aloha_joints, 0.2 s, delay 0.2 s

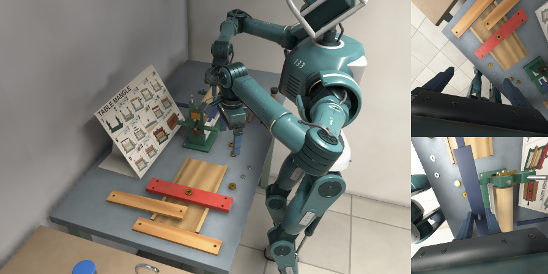R joints 95 32 -91 115 -86 90 6, 379 -81 214, 1 -1 -100, 98 -22 1, 28. L joints 122 72 -101 126 -71 100 -106, 337 291 305, 1 0 -100, 34 -94 0, 110. Torso joints 480. Base. Camera 350 1136 952, 5 -79 -61, -100 -7 0
[2.130, 1.260, -1.759, 2.192, -1.238, 1.748, -1.850, 1.00, 1.664, 0.555, -1.585, 2.014, -1.497, 1.572, 0.107, 0.25, 0.480, 0.000, 0.000, 0.000]

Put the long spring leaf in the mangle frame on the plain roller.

[2.130, 1.260, -1.759, 2.192, -1.237, 1.749, -1.850, 1.00, 1.785, 0.569, -1.483, 1.822, -1.351, 1.723, -0.030, 0.15, 0.480, 0.000, 0.000, 0.000]
